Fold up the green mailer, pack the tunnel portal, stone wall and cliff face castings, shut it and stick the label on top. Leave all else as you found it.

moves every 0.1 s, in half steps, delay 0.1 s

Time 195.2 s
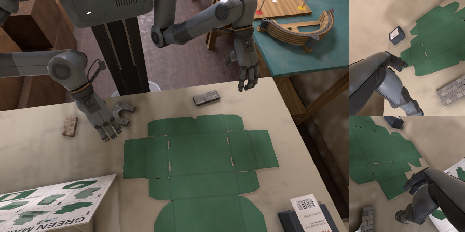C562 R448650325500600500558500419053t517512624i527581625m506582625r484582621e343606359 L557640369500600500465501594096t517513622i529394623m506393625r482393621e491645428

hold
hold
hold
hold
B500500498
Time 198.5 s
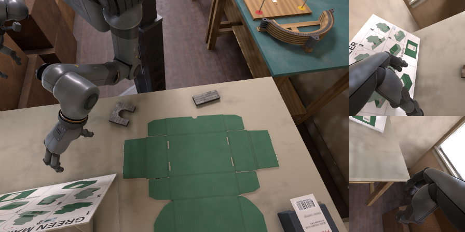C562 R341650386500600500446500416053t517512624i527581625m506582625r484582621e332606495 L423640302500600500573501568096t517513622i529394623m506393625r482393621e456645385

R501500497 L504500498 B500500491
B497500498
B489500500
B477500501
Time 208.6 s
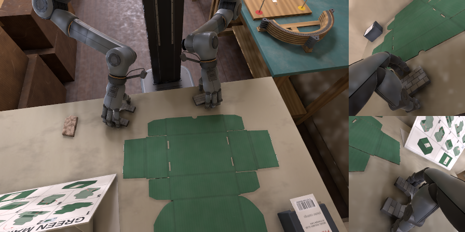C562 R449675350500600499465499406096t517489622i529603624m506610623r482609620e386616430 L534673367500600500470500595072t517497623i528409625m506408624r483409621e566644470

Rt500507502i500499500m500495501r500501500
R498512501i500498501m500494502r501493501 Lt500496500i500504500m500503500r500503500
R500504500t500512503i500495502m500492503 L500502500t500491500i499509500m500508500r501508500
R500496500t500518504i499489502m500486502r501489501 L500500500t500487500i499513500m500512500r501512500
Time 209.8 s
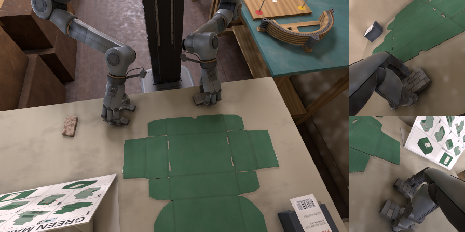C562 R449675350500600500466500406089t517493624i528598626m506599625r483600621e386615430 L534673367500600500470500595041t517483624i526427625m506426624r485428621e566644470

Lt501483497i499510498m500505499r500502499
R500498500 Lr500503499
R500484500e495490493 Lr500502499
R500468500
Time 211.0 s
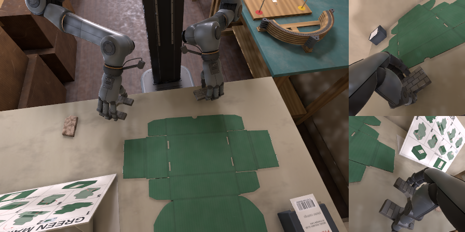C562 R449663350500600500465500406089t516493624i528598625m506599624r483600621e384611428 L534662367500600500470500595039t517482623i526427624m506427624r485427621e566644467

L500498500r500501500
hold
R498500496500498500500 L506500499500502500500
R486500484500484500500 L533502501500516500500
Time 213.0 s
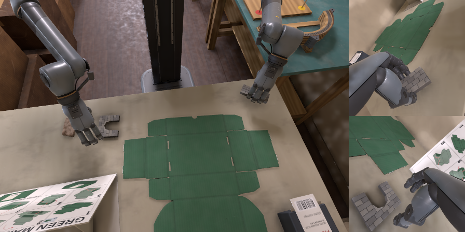C562 R429664327500600500544500410068t517504624i527588625m506589625r484589621e376586422 L582664366500600500547500588039t517482623i526427624m506427624r485427621e603623476

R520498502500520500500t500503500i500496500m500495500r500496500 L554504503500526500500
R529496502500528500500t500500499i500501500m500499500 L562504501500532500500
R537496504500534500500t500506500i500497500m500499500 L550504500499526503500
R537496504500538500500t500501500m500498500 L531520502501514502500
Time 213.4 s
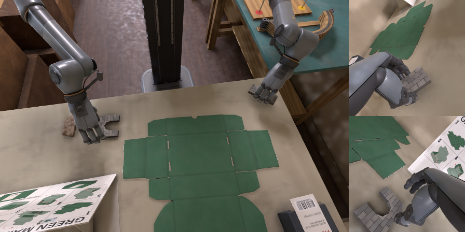C562 R434664327501600501529500404061t517508623i527586625m506585625r484584621e377591423 L592665367500600500562500578039t518482623i526426625m506427624r485427621e607619474

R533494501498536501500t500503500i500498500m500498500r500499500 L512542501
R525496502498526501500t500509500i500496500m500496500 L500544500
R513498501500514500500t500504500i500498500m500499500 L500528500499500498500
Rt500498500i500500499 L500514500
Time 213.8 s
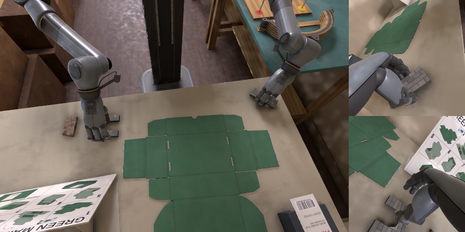C562 R441663328500600500506500400051t517514624i527582625m506582625r484583621e380600422 L595672367500600500565500576039t518482623i526426625m506427624r485427621e606619472

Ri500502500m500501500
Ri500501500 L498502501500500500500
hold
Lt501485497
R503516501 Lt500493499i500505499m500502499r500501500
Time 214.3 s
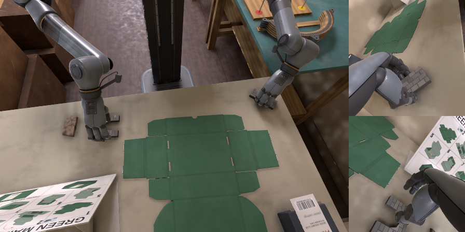C562 R441663328500600500505500400056t517511624i527583625m506583625r484583621e381600421 L595673367500600500566500576039t518482623i526427625m506427624r485427621e606620472

R504538500 L500504500t500501500i500499500m500499500r500499500
R504548500
R502544499 Lt500501500i500498500m500498500r500498500
R502532499 Lt500502500i500497500m500497500r500497500
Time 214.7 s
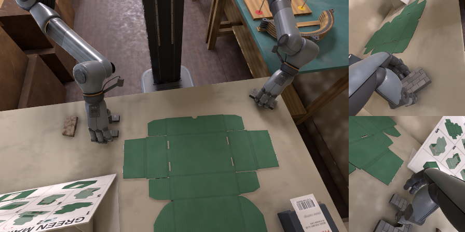C562 R441670328500600500505500400056t517511624i527583625m506583625r484583621e383604421 L595673367500600500565500576042t518484623i526426624m506426624r485426621e606620472

R502518499 L501502502t500503500i500496500m500496500r500496500
R500506500 L501488502t500508500i501490500m500492500r499491500
L500462500t500509500i501489500
L500442500t499504500i501494500
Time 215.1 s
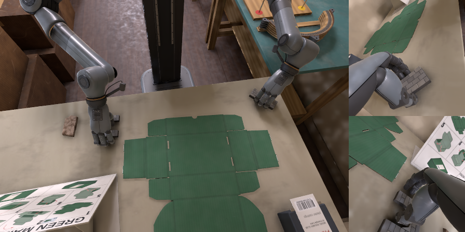C562 R442674328500600500505500400056t517511624i527583625m506583625r484583621e384607422 L595672367500600500566500576050t518487623i527421624m506421624r485421621e606619472

L500434500i500499500
L500450500t500499500i500502500
L500478500t500499500
hold
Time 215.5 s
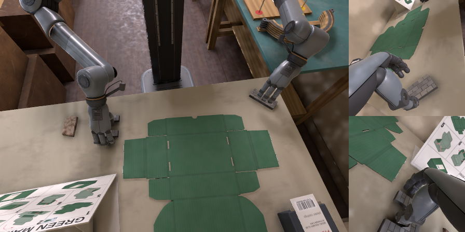C562 R442674328500600500505500400056t517511624i527583625m506583625r484583621e384607422 L595660367500600500565500576059t517491623i527415624m506417624r484416621e609616472

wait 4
L498500501
hold
hold
Rt500501500m500499500
R500502500t500505500i500495500m500495500r500495500
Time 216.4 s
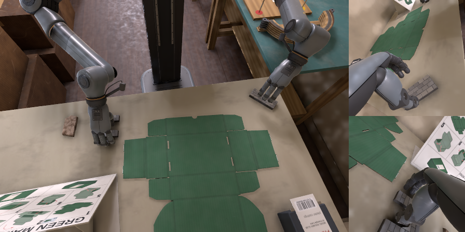C562 R442674328500600500505500400056t517511624i527583625m506583625r484583621e384607422 L595660367500600500565500576058t517491623i527416624m506417624r484416621e609616472

hold
Rt500505500i500495500m500495500r500495500
Rt500504500i500495500m500495500r500495500
Rt500504500i500495500m500495500r500495500
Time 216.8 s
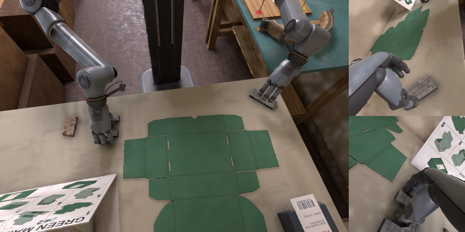C562 R442674328500600500505500400045t517516624i526577625m506577625r485578621e384607422 L595660367500600500565500576058t517491623i527416624m506417624r484416621e609616472

Rt500504500i500495500m500495500r500495500
Rt500504500i500495500m500495500r500495500
Rt500504500i500495500m500495500r500495500
Rt500504500i500495500m500495500r500495500
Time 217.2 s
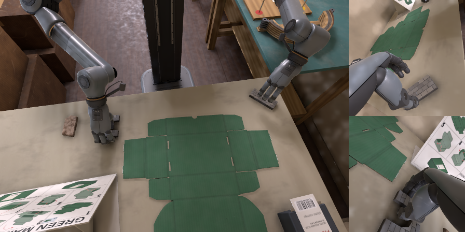C562 R442674328500600500505500400034t517520624i526571625m506571625r485571621e384607422 L595660367500600500565500576058t517491623i527416624m506417624r484416621e609616472

Rt500504500i500495500m500495500r500495500
Rt500505500i500495500m500494500r500495500
Rt500505500i500495500m500494500r500495500
Rt499500500i500495500m500499500r500495500
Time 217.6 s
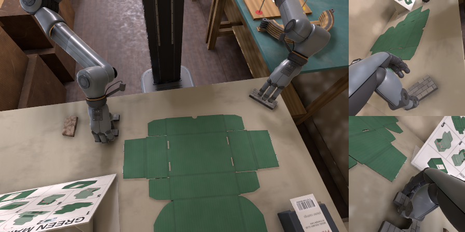C562 R442674328500600500505500400024t517525624i525565625m506565625r486565621e384607422 L595660367500600500565500576058t517491623i527416624m506417624r484416621e609616472

Rt500504499i500498499m500498499r501494500
Rt501511497i500496498m500497498r500499499
R499500498500498500500t501518496i500494498m500496498r500498499
R493500490500486500500t501518495i499493498m500496498r500498499
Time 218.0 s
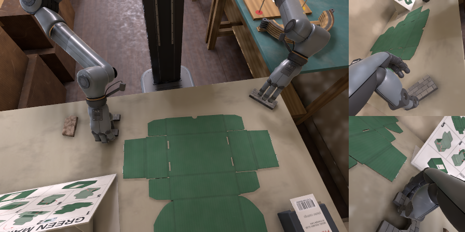C562 R442674328500600500506500400022t517525624i525564624m506563625r486563621e384607422 L595660367500600500565500576058t517491623i527416624m506417624r484416621e609616472

R485500480500472500500t501517496i499491498m500495499r500498500
R481500476500466500500
R480500474500464500500m500494498
R480500474500464500500m500495498r500497499
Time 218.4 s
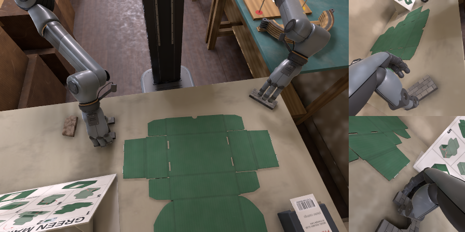C562 R439674324500600500526500403021t517526624i525564625m506563625r486563621e383603420 L595660367500600500565500576058t517491623i527416624m506417624r484416621e609616472

R479500477500464500500
R480500478500464500500e502458469
R477500477500466500500
R477500477500466500500
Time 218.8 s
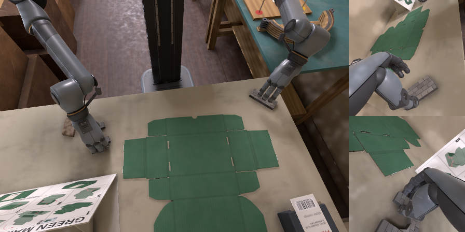C562 R434674318500600500551500414021t518526624i525563625m506563625r486562621e382594414 L595660367500600500565500576058t517491623i527416624m506417624r484416621e609616472

R478500479501464502500
R478498479501464502500
R478498479502464499500
R478498479502464499500
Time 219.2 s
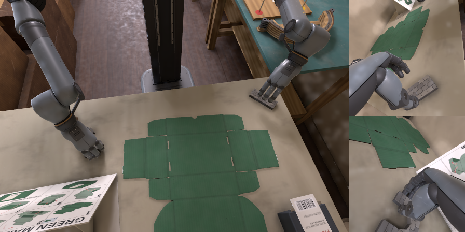C562 R429674313500600500572500431021t518526624i525563625m506563625r486562621e385591408 L595660367500600500565500576058t517491623i527416624m506417624r484416621e609616472

R479498481500464500500
R477498482498466501500 L500500500
R480498485500470500500
R490498491500482500500
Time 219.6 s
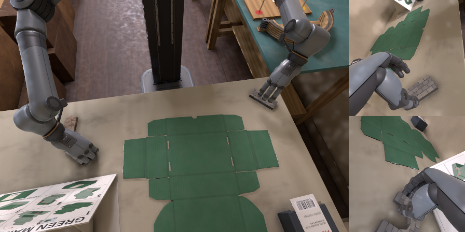C562 R424674309500600500587500451021t518526624i525563625m506563625r486562621e392595402 L595660367500600500565500576058t517491623i527416624m506417624r484416621e609616472

hold
hold
R498498501
hold
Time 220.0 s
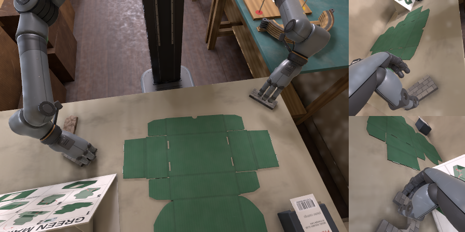C562 R423674309500600500590500456021t518526624i525563625m506563625r486562621e395596400 L595660367500600500565500576058t517491623i527416624m506417624r484416621e609616472

hold
Rt500508498i500496499m500498499r500499500
Rt501500500i500499500m500499500r500499500
Rt500499500i500501500m500501500r500501500
Rt500499500i500502500m500502500r500502500
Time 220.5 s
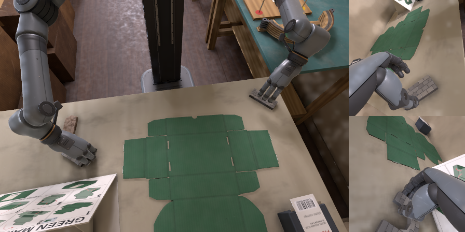C562 R423674309500600500590500456023t518524624i525564625m506563625r486562621e395596400 L595660367500600500565500576058t517491623i527416624m506417624r484416621e609616472

Rt500499500i500503500m500503500r500503500
Rt500498500i500503500m500503500r500503500
Rt499493500i501509500m500509500r499510500
Rt499495500m500509500r499510500
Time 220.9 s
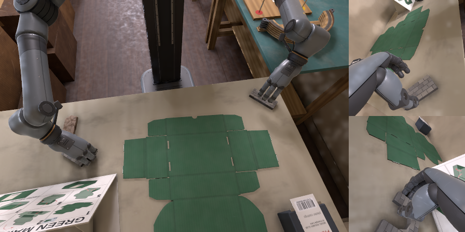C562 R423674309500600500590500456027t518523624i525567625m506566625r486565621e395596400 L595660367500600500565500576058t517491623i527416624m506417624r484416621e609616472

hold
hold
hold
Rt500501500
hold
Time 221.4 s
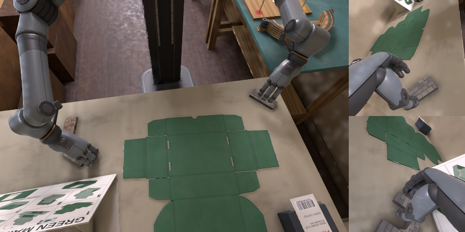C562 R423674309500600500590500456040t517519624i526575625m506575625r485575621e395596400 L595660367500600500565500576058t517491623i527416624m506417624r484416621e609616472

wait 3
R500486500
R500462500
R500444500
R501434502
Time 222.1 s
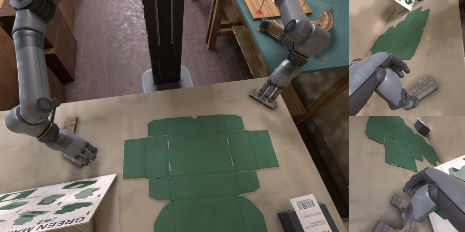C562 R423667308500600500590500456040t517519624i526575625m506575625r485575621e392593401 L595660367500600500565500576058t517491623i527416624m506417624r484416621e609616472

R501448502e484468503
R500476500e494482501
R500496500
hold
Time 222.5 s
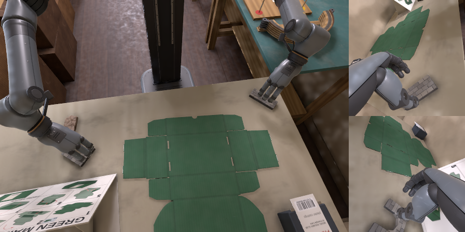C562 R423660309500600500590500456040t517519624i526575625m506575625r485575621e390589401 L595660367500600500565500576058t517491623i527416624m506417624r484416621e609616472

hold
Lt508489501i500496501m500493501r499493500
Lt508490501i501493500
Lt508486499i501493499m500493500r499493500
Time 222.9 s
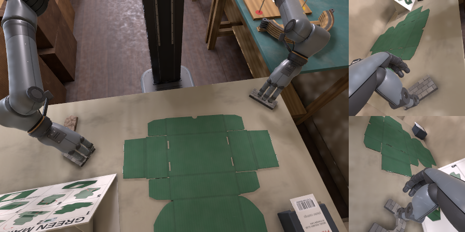C562 R423660309500600500590500456040t517519624i526575625m506575625r485575621e390589402 L595660367500600500565500576056t523484624i527412625m506411625r484411621e609616472

Lt508484497i501493499m500493500r499493499
Lt508484496i501493499m500493500r499493499
Lt507484495i501493499m500493500r499493499
Lt505485494i501493499m500493500r499493499
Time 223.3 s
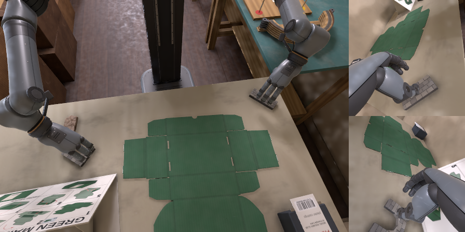C562 R423660309500600500590500456040t517519624i526575625m506575625r485575621e390589402 L595660367500600500565500576046t532465620i528403624m506403625r483403620e609616472

Lt503485493i501493498m500493499r499493499
Lt501485492i501493498m500493499r499493498
Lt500486491i501493498m500493499r499493498
Lt500487491i501493498m500493499r499493498
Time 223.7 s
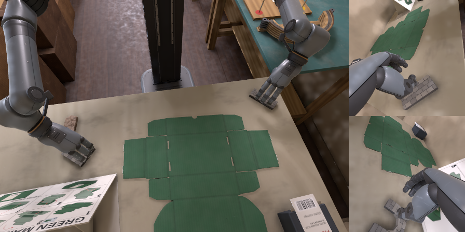C562 R423660309500600500590500456040t517519624i526575625m506575625r485575621e390589402 L595660367500600500565500576036t535447611i529394621m506394624r482394618e609616472

Lt500488491i501493498m500493499r499493498
R506500499500502500500t500498500i500502500m500502500r500502500 L500500496t500490492i501493497m500493498r499493498
R540500498502514504500t500492500i501507500m500507500r499508500 L497502469503494497500t500492494i501493497m500493498r499493497
R579498496502530505500t500487500i501513500m500512500r499513500 L493504440507486495500t500494496i501493497m500493498r499493497
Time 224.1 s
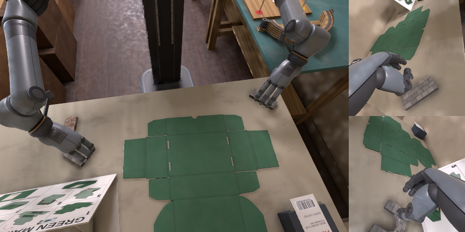C562 R425660309500600500589500454042t517518624i526576625m506576625r485576621e390589402 L595660366500600500565500576032t535434602i530386619m506386622r481386616e609616472

R593498492502536504500t500484500i502516500m500516500r499515500 L491504425508482494500t500495498i501493497m500493498r499493497
R590498491501538502500t500483500i502517500m500517500r499516499 L491504425508482494500t500495498i501494496m500493497r499493497
R586498491501538502500t500485499m500515499r499513499 L491504425508484494500t500495498i501494496m500493497r499493496
R583498490501538502500i501508499r499509500 L491504425508484494500t500495498i501494496m500493497r499494496
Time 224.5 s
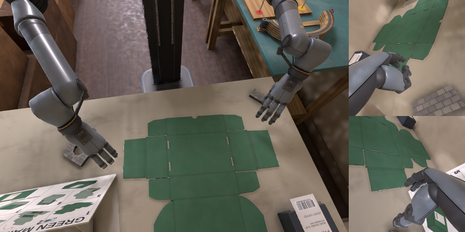C562 R444660307497600502573504432082t517498624i528596625m506596625r483595621e391588400 L593661350504600507554492583034t535428598i531378614m506377619r480376612e606616457

R578502483501538502500 L490504423508482494500t500495497i501494496m500493497r499494496
R572506479503538503500i500502500m500501500 L490504423508482494500t500494496i501494496m500493497r499494496
R560508474506538504500e551518467 L492506423508482494500t500495496i501495496m500493496r499494496
R549508468506538504500e557514466 L492506421508482494500i500496497m500493496r499495496
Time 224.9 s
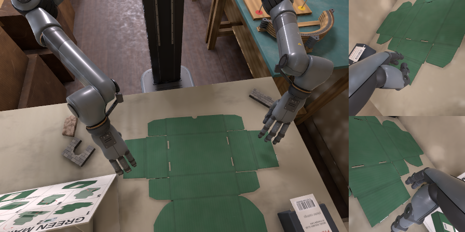C562 R462661302495600507548508413094t517492623i529602625m506602624r482602621e401592393 L591662331507598517541482590036t535421594i532369609m506367615r479368606e597613433

R541510464505538502500 L492504421509482496500t500498498i500498498m500493496r500496497
R532512464507536501500 L491504425509482496500i500498497m500495496r500497498
R520508471506526499500 L492504442507486495500i500498498m500495497
R512504484504516498500 L497502462503492497500t500500501i501496496r500498499
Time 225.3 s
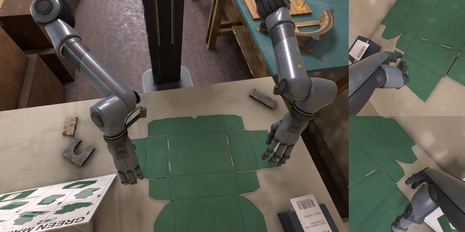C562 R469663296497599513526513404094t517492623i529601625m506602624r482602621e412595387 L590662317507597524529475592039t535419592i532367606m506360611r479363603e587606418

R506500493 L499500483i501495495m500498499r500498498
Lm500497498r500498498
R498498501498500501500 Li501496495r500498498
Li501496495r500499499
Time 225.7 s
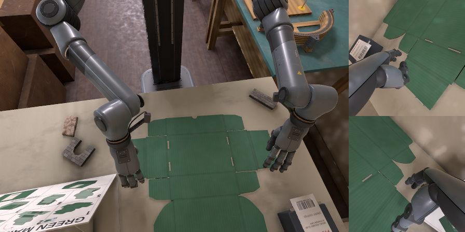C562 R470663294498599514521514403094t517492623i529601625m506602624r482602621e416595386 L589662314507597525527474593044t535419594i533361601m506356608r479361601e581601411

R500502500 Lm500498498
R500506500 L500506500i500499499r500499500
R501534502 L501530502500498500500m500498499
R499560503501500502500 L502554504m500499500r500499500
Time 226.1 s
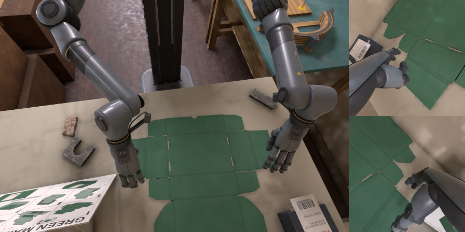C562 R470664294498599513521514403094t517492623i529601625m506602624r482602621e416596386 L590664314507597525527474593047t535419594i533358597m506353606r479359600e581602411

R499556507 L501550506i500499500m500499500r500498498
R499532513 L499532513m500498498r500497497
R498514529 L497514528t500500499m500497498
R494510546502498499500 L494510542i500498498m500498499
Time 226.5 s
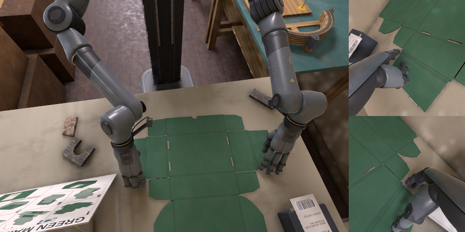C562 R470673296497599513521513403095t517492623i529601625m506605624r482602621e418600387 L590672316507597524526475593050t535419594i533357596m506349603r478357598e579604412

R487510554m500496501e449498522 L490506552
R480510559503498501500e444494527 L484502564m500502502
R467510565m500494502 L474500570i500498498m500504505
R457508567504498500500 L464500573i500498497m500505505
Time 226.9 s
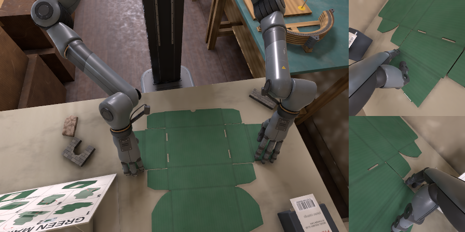C562 R467673307497599511523512403096t517492623i529602625m506605624r482602621e407600392 L587673327507597523526476593052t535419593i533356596m506346600r478356597e589614425

R458508558m500493502 L459500570m500505506
R463510551507498501500 L458502569504498500500i500500501
R462510554m500494501 L457502567t500500501i500502503
R458510564505498502500 L461502570i500501502m500502502
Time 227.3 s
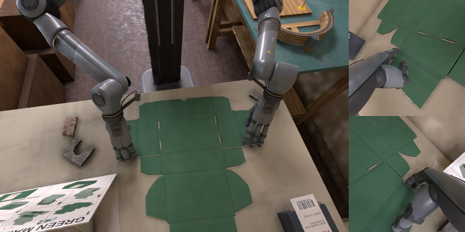C562 R459673319497599511524512404094t517492623i529602625m506603625r482602621e396598400 L578673342507597523525476594051t535419593i534355593m506347602r478356597e594621440

R457510576m500494501 L464502573i500498498m500500499
R459510581506498499500 L467500575i500498497m500499498
R467510575507498501500e460470539 L472500576
R477510567507498501500m500495501e470470531 L476500574i500501501m500500501
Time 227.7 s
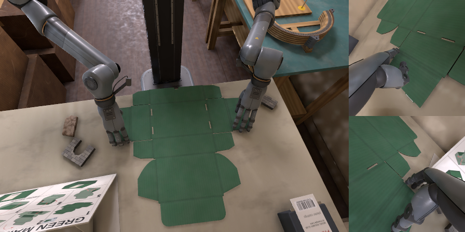C562 R451673334497599511526511404094t517492623i529602625m506602625r482602621e385593410 L570673358507597524525475593052t535419594i534355593m506346600r478356597e597625454

R482510563 L480500574t500500499i500502503m500502502
R483510562505498502500i500499500 L483500575i500503503m500502503
R485510566 L485500574503498501500i500501501m500504504
R486510567507498501500 L486500572m500504505
